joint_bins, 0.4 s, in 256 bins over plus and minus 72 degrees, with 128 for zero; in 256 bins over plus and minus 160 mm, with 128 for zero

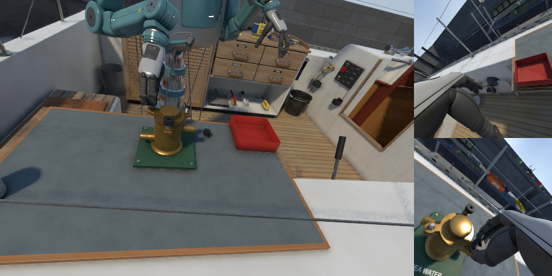R joints -15 13 2 133 -19 -94 55, 315 -358 177, 0 0 -100, 57 -82 0, 23, tips 16 27 124, 24 65 125, 7 65 125. L joints 6 7 -15 143 -4 -107 15, 369 179 285, 0 0 -100, -100 0 0, 96, tips 15 12 123, 21 -106 124, 4 -106 125. Torso joints 374. Base. Camera 720 -654 464, -43 65 -63, 73 66 19

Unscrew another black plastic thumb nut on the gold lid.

110 155 137 131 170 161 101 13 130 144 122 128 121 125 127 121 125 128 128 128 128 128 128 128 255 128 128 128 128 128 128 128 128 128 128 128 128 128
